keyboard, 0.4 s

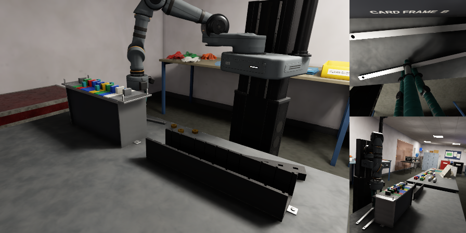R -168 395 1026, 0 100 0, -100 0 -4, 23. Base. Camera 408, 1 36 93, 100 -2 0

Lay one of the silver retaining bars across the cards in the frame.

> a1 r30 x23
